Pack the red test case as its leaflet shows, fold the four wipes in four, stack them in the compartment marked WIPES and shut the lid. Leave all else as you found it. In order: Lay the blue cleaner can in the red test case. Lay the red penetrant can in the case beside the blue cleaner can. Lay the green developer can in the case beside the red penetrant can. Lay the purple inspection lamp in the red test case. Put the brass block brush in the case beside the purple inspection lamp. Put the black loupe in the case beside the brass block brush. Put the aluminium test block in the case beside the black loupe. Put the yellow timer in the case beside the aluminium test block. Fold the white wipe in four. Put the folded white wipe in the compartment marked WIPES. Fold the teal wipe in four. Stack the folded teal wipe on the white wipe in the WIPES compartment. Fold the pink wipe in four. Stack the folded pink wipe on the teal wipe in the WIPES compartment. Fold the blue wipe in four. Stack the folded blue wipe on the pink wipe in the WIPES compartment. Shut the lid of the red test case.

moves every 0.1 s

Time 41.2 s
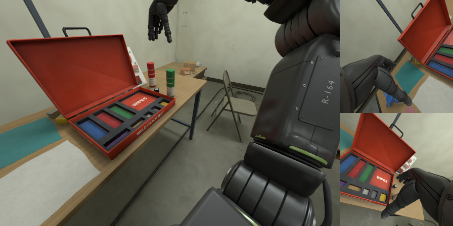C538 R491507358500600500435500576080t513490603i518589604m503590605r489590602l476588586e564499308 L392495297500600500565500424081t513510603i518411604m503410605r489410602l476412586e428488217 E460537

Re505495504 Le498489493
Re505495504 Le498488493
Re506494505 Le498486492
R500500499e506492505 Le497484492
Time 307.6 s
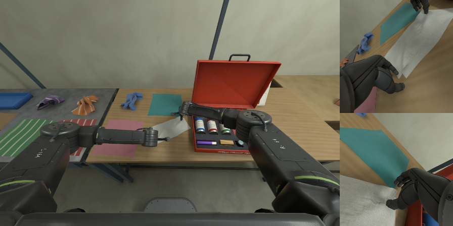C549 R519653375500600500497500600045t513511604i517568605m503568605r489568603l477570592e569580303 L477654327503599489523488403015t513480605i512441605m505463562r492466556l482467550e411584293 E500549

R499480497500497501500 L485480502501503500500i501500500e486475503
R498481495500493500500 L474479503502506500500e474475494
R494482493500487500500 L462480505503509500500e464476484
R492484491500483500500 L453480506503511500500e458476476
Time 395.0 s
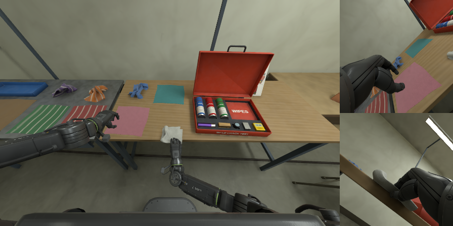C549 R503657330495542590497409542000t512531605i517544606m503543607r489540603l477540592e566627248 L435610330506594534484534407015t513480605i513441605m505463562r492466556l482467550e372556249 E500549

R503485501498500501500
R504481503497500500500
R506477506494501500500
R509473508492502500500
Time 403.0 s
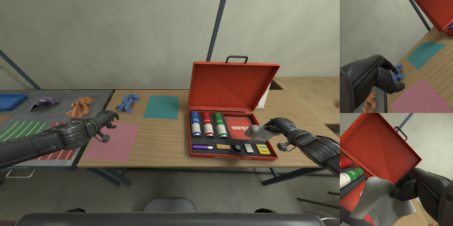C549 R616612326503588547506453588000t512531605i517544606m503542607r489539602l477540592e624568213 L435609330506594534484535408015t513480605i513441605m505463562r492466556l482467550e371556249 E500549

hold
hold
hold
hold
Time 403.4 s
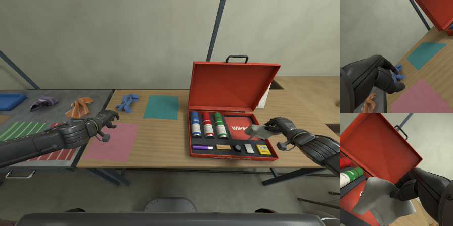C549 R616613326503588547506453588000t512531605i517544606m503542607r489539602l477540592e624568213 L435610330505594534484534407015t513480605i513441605m505463562r492466556l482467550e371556248 E500549

hold
hold
hold
hold
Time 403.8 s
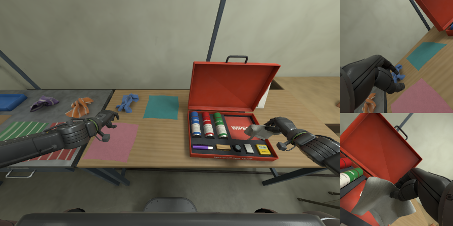C549 R616613326503588547506453588000t512531605i517544606m503542607r489539602l477540592e624568213 L435610330505594534484534407015t513480605i513441605m505463562r492466556l482467550e371556249 E500549

hold
hold
hold
hold
hold
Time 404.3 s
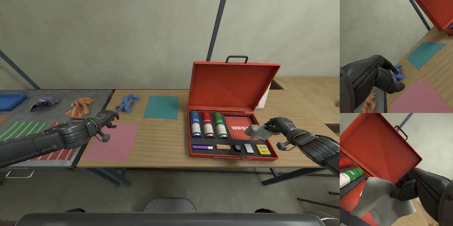C549 R616613326503588547506453588000t512531605i517544606m503542607r489539602l477540592e624568213 L435610330505594534484534407015t513480605i513441605m505463562r492466556l482467550e371556249 E500549

hold
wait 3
R500499499e497510497
Re493521495
Re489531494
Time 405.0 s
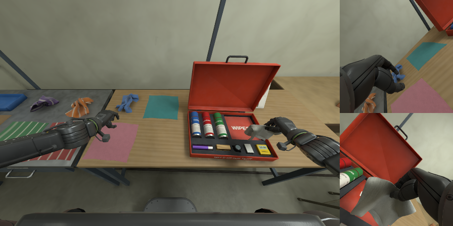C549 R616613326503588547506453588000t512531605i517544606m503542607r489539602l477540592e623571212 L435610330505594534484534407015t513480605i513441605m505463562r492466556l482467550e371556249 E500549

Re486536494
R499500499e485537496
R498504500499499500500e489527500
R498509500497499500500
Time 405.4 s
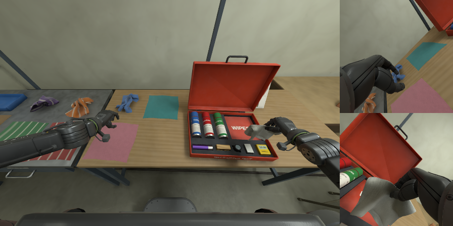C549 R616613326503588547506453588000t512531605i517544606m503542607r489539602l477540592e619582211 L435610330505594534484534407015t513480605i513441605m505463562r492466556l482467550e371556249 E500549

R499515500495499500500
R499520500494500501500
R499524501493500501500
R499524502492500501500
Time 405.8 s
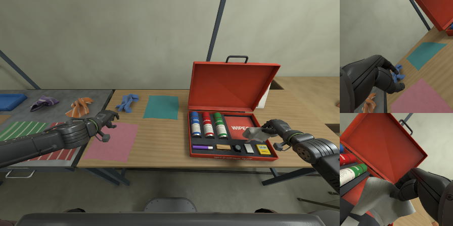C549 R615619327502591541505459591000t512531605i517544606m503542607r489539602l477540592e619583213 L435610330505594534484534407015t513480605i513441605m505463562r492466556l482467550e371556249 E500549

R499522505492499500500
R500519508492499500500
R500515513492500500500
R500512517492500500500
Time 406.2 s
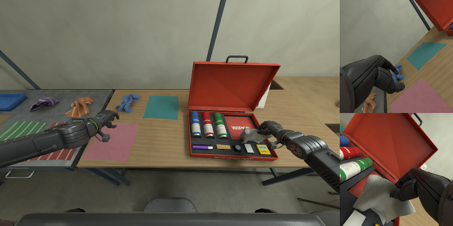C549 R615626329501595532505467594000t512531605i517544606m503542607r489539602l477540592e622581219 L435610330505594534484534407015t513480605i513441605m505463562r492466556l482467550e371556249 E500549

R500510519492500500500
R501509520492500500500
R501509520492500501500
R502509520492500501500
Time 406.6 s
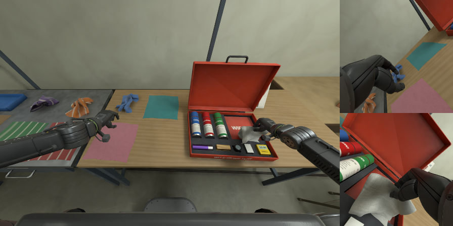C549 R615630335501597525505475597000t512531605i517544606m503542607r489539602l477540592e625577230 L435610330505594534484534407015t513480605i513441605m505463562r492466556l482467550e371556249 E500549

R503509519493501500500
R503510519493501500500
R501510519494500500500
R500511520494500500500
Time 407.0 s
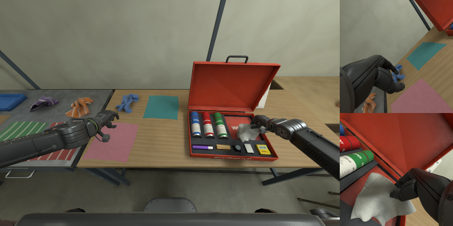C549 R616633341501599516506484599000t512531605i517544606m503542607r489539602l477540592e624579239 L435610330505594534484534407015t513480605i513441605m505463562r492466556l482467550e371556248 E500549

R500511520494500500500
R500511520493500500500
R500511519493500500500
R500511518493500500500
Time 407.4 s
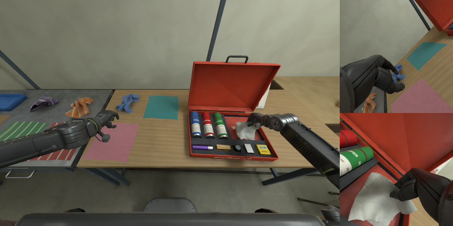C549 R616637347500600508506492599000t512531605i517544606m503542607r489539602l477540592e620586248 L435610330505594534484534407015t513480605i513441605m505463562r492466556l482467550e371556248 E500549

R500512518493500500500
R500512518493500500500
R500513518493500500500
R500514517492500500500
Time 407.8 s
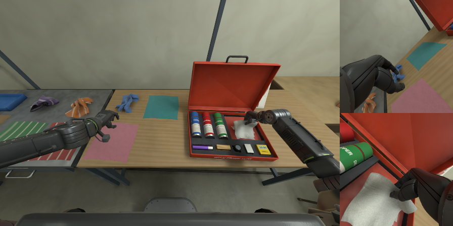C549 R617642354500600499505501600000t512531605i517544606m503542607r489539602l477540592e614590257 L435610330505594534484534407015t513480605i513441605m505463562r492466556l482467550e371556248 E500549

R500515517492500501500
R500515517492500501500
R500514516492500500500
R500512515493500500500
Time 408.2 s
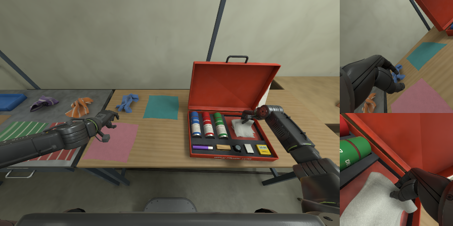C549 R617647359499600491505509599000t512531605i517544606m503542607r489539602l477540592e608592268 L435610330505594534484534407015t513480605i513441605m505463562r492466556l482467550e371556248 E500549

R500511513494500500500
R499508510495500500500
hold
hold
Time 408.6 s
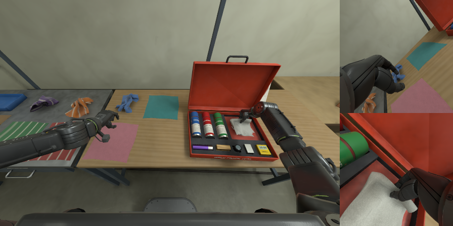C549 R617651363499599483505517598000t512531605i517544606m503542607r489539602l477540592e603591276 L435610330505594534484534407015t513480605i513441605m505463562r492466556l482467550e371556248 E500549

hold
hold
hold
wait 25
Rt501512496i500495498m500497498r500502500l499503501
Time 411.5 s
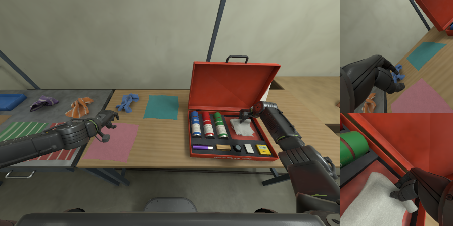C549 R617651363499598483505517598000t512531605i517544606m503542607r489539602l477540592e603591276 L435610330506594534484534407015t513480605i513441605m505463562r492466556l482467550e371556248 E500549

Rt501499498i501507500m500509499r500510501l498512501
Rt500487499i501517500m500518499r499520502l499522500
Rt500483499i500517500m501516499r500518500l501521499
Rt500486500i500514499m501513499r501511499
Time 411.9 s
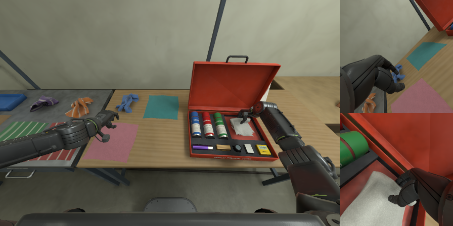C549 R617651363499598483505517598028t513519604i518560606m503559605r489558603l476562592e603591276 L435610330506594534484534407015t513480605i513441605m505463562r492466556l482467550e371556248 E500549

Ri500506499m500507500r501508499l502506499
hold
Rm500501500
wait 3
R500498499
R500498499502500500500
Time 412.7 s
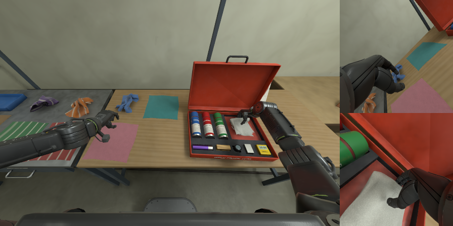C549 R617651363499598483505517598036t513515604i518564605m503563605r490564602l477566592e603591276 L435610330506594534484534407015t513480605i513441605m505463562r492466556l482467550e371556248 E500549

R500497500504500500500
R500497500505500500500
R499496500506500500500
R499496500506500499500
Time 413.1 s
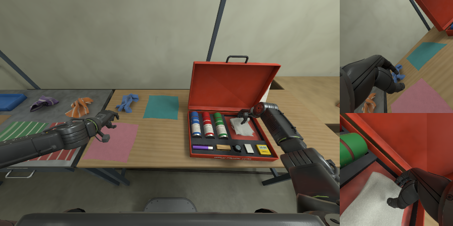C549 R617650364499599487505513599036t513515604i518564605m503563605r490564602l477566592e604592274 L435610330506594534484534407015t513480605i513441605m505463562r492466556l482467550e371556248 E500549

R499495500506500499500
R500493500506500499500
R500490501506500500500
R500485501506500500500
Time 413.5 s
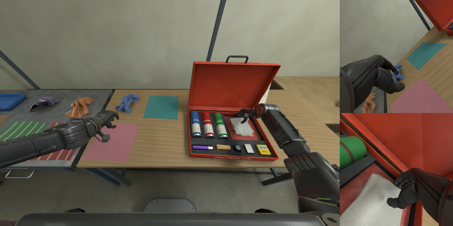C549 R617648364500600494505506600036t513515604i518564605m503563605r490564602l477566592e606593271 L435610330506594534484534407015t513480605i513441605m505463562r492466556l482467550e371556248 E500549

R500480499506500500500
R500476498506500500500
R499474498506500500500t500501500i500499500m500499500r500498500l500499500
R496474496506499500500t500503500r500497500l500498500
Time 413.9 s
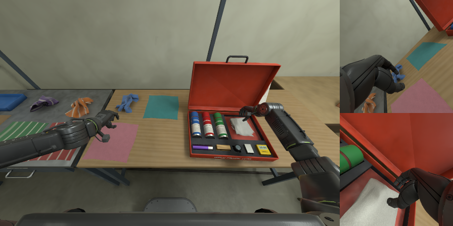C549 R617641365500600501505499600036t513515604i518563605m503563605r490564602l477565592e609592267 L435610330506594534484534407015t513480605i513441605m505463562r492466556l482467550e371556248 E500549

R491474494506499500500t500500501r500499500l500499500
R482476489505499500500t500502500i500499500l500499500
R473477484505498500500t499500500i500500501
R465479480505498500500t500503499i500499500
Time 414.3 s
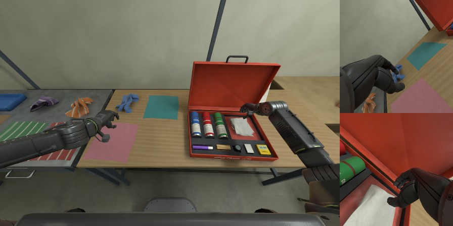C549 R613634363501600507505493600033t513516604i518562605m503562605r490562602l477564592e613590261 L435610330506594534484534407015t513480605i513441605m505463562r492466556l482467550e371556248 E500549

R461480478505497500500t499500500
R459479478504497501500t500500501m500499500e511494480
R459480477504497501500t500499500
R467484482503497501500
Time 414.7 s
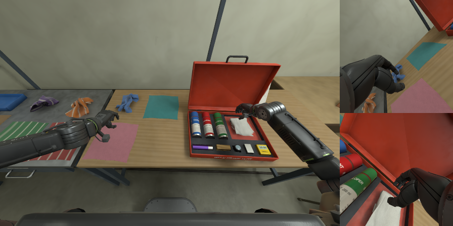C549 R599627356501599513501487599032t512517605i518562605m503562605r490563602l477564592e617589254 L435610330506594534484534407015t513480605i513441605m505463562r492466556l482467550e371556248 E500549

R480490489
hold
R498499498500500500500
hold
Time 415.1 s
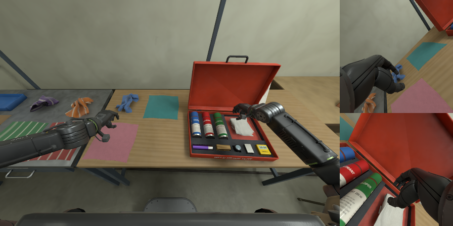C549 R594624353500599514500486599032t512517604i518562605m503562605r490563602l477564592e617588252 L435609330506594534484534407015t513480605i513441605m505463562r492466556l482467550e371556248 E500549

hold
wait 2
Lt500505501i500494501m500500506r500501502
R500499499 Lt500515501i500485501m499496521r500503513l501502507
Lt500524500i503477500m498475537r498487537l500497527
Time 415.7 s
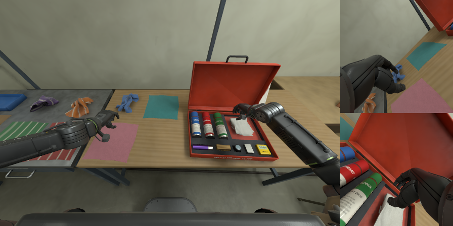C549 R594624353500599514500486599032t512517604i518562605m503562605r490563602l477564592e617588252 L435609330506594534484534407024t512486606i513434606m504464571r492468560l482468552e371556248 E500549

Lt500525498i502478498m499456535r498460544l497473539
Li502486498m501457521r498448530l493448527
Li502493498m499474505r500461509l493453509
Lm499486499r500481499l499474497
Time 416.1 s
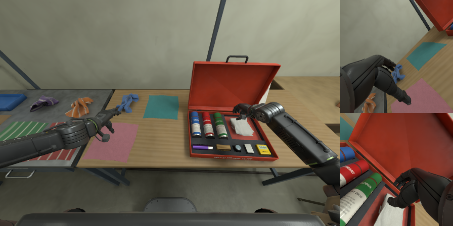C549 R594624353500599514500486599032t512517604i518562605m503562605r490563602l477564592e617588252 L435609330506594534484534407081t512509604i516412605m504418606r490421604l476423590e371556248 E500549

Lr500489498l501491496
Lm500495500r500493499l501495497
Ll500496498
hold
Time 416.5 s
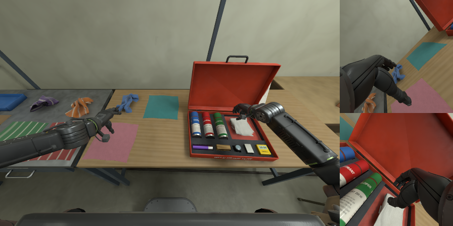C549 R594624353500599514500486599032t512517604i518562605m503562605r490563602l477564592e617588252 L435609330506594534484534407081t512510603i517414605m503410605r490410602l477415587e371556248 E500549

R497499499t500503500i500497500m500497500r500495500l500496500 L501501501t500492501i500503500m500504500r500505500l500505503
R487500500t500504500i500495500m500496500l500495500 L503503506499500500500t500486501i500508500m500510500r500511500l500509504
R473501500m500496500 L506507513497499500500t500485501i500509500m500512500r500512500l500509504
R457502501499500500500t500501500i500499500m500501500r500498500 L510512521496498500500t500488500i501507499m500512500r500512500l500507503
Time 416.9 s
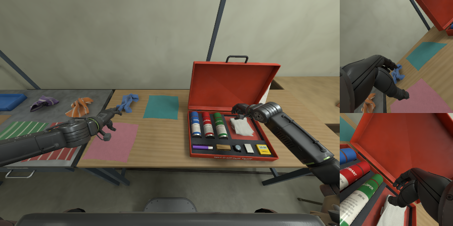C549 R591624354500599514500486599025t512520604i518557605m503558605r490558602l477559592e616590253 L436611332505594533484533407065t513498605i517422606m504419605r490420602l476421590e372556251 E500549

R445502502t501506499i500498499m500499499 L512515527495498501500t500488500i501508499m500512500r500512500l500510502
R438502503t500502500i500499500m500499500 L515518532494498501500t500487500i500510500m500512500r500512500l501514501
R436502503499500500500i500499500m500499500 L516519534494498501500t500487500i500512500m500512500r500512500
R436502502t500504499i500497500m500498500 L517520535493497501500i500512500m500512500r500512500l500509499
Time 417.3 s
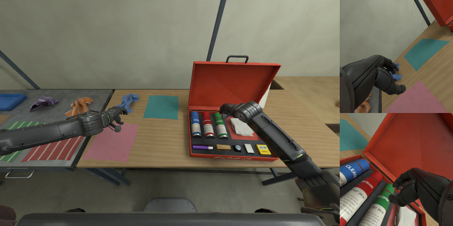C549 R572626354500599513500487599021t513523604i518556605m503557605r490557602l477559592e608597260 L440616342504596526486527405036t512483605i518434606m504434606r490435602l477436592e377558264 E500549

R435502502499500500500t500498500i500501500m500501500 L517519535493497501500t500497500i500505500m500505500r500505500l500503500e525504545
R435502502t500498501m500500501 L517519534493497501500t500498500i500506500m500505500r500504500l500503500e527503543
R435503503499499501500 L517519534494498500500t500497499i500503499m500501499e528502540
R435504505498500501500m500499500 L517519534494498500500t500500499i500502500m500501500r500501500l500500499
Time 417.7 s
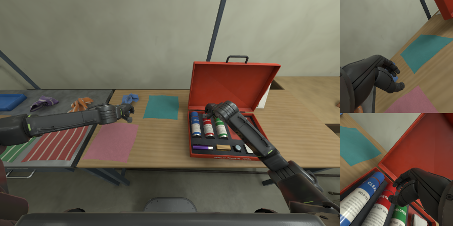C549 R554627355501599512500488599022t513522604i518557605m503557605r490557602l477559592e596605268 L445623352502598519489519402025t513479605i518441606m504441606r490442602l477440592e385559278 E500549

R437506508 L517519535494498501500t500498500i500501500m500501500r500501500l500501500
R442510514497501500500 L517519536494497501500t501494499i500503500m500502500
R446513519497501500500 L517519536494497501500t500501501i500501500m500501500
R450515523496502500500 L517519535494498501500t500502500m500501500
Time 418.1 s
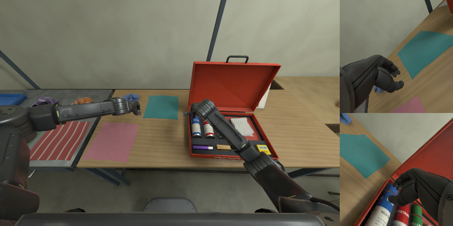C549 R534629358500600509501491600023t513521605i518557605m503557605r490557602l477559592e580608278 L450629363501599512491512401019t513475604i518444605m504443605r490443602l477441592e395561290 E500549

R451517524496502500500 L517519534494498501500
R452518525496502500500e453490528 L516519532494498501500t500501500
R454519525497502501500e460481531 L514519530495498500500
R461518525497502501500e469475530 L511519526497498500500
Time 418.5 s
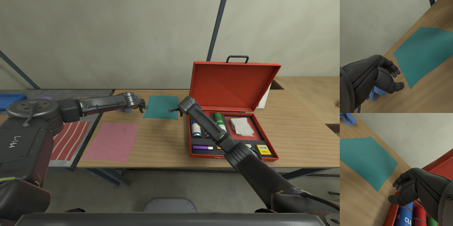C549 R517635366501600503503497600023t513521605i518557605m503557605r490557602l477559592e565606287 L455636374500600504494504400022t513478604i518444605m504443605r490443602l477441592e408564298 E500549

R472517523e473477525 L508518522498499500500
R484517521 L505518517
R493517520 L503517514
R498517519 L503517512
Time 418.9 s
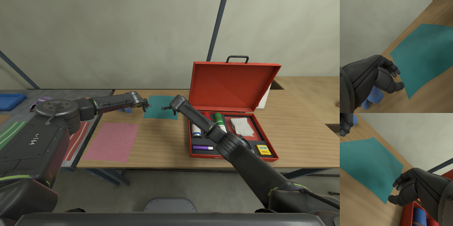C549 R507642375500600501505499600023t513521605i518557605m503557605r490557602l477559592e557600293 L458643382500600501495501400022t513478604i518444605m504443605r490443602l477441592e417568302 E500549

R500517519 L503517512
R501518518 L502518512
R501517518 L502517511
R501517517 L501515509
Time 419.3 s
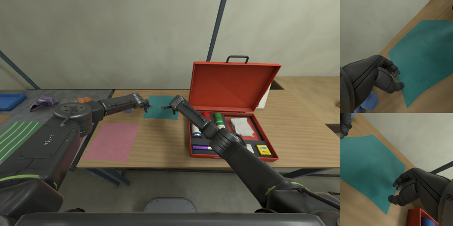C549 R507648381500600501505499600023t513521605i518557605m503557605r490557602l477559592e550597295 L459650387500600501495501400022t513478604i518444605m504443605r490443602l477441592e424573303 E500549

R500515515 L502512507
R501513511e478483510 L501510504
R501511507e483485508 L501508501
R502508504e487488506 L501506500
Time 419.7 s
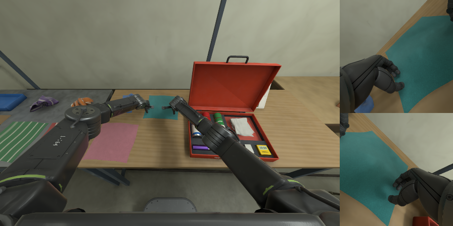C549 R507653386500600501505499600023t513521605i518557605m503557605r490557602l477559592e544592298 L459654389501600501495501400022t513478604i518444605m504443605r490443602l477441592e429576304 E500549

R501506501e489491504 L500505498
R501505499e491494503 L500504498
R501504498e492495502 L501504498
R501503498e492495502 L501503498
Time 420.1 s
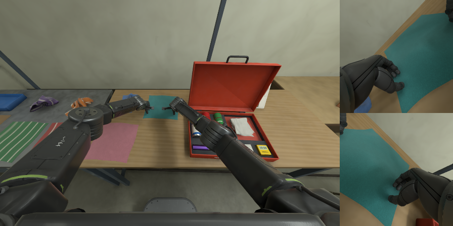C549 R507656387500600501505499600023t513521605i518557605m503557605r490557602l477559592e541590299 L459656389500600501495501400022t513478604i518444605m504443605r490443602l477441592e430578304 E500549

R501503498t500501500e493495502 L501502498
hold
hold
hold
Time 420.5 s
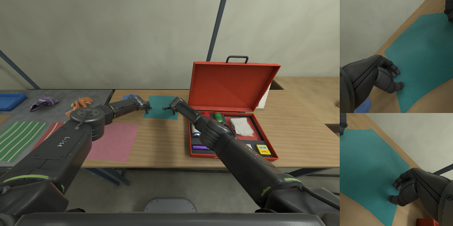C549 R507656388500600501505499600022t512522605i518557605m503557605r490557602l477559592e540589300 L459656390500600501495501400021t512477604i518444605m504443605r490443602l477441592e431578304 E500549

Lt501501501
hold
Lt501502501
R502503495 L500502496t501502500
R502503491 L500502492
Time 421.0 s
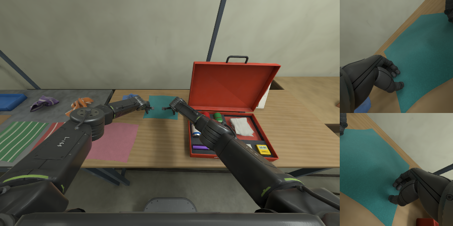C549 R507656388500600501505499600022t512522605i518557605m503557605r490557602l477559592e541589300 L459656390500600501495501400021t512477604i518444605m504443605r490443602l477441592e431578304 E500549

R502503485 L501502485e485493498
R502502479 L501501478t501504501
R502502473 L501501472500499500500
R502502469t500495500 L501501467t501505501
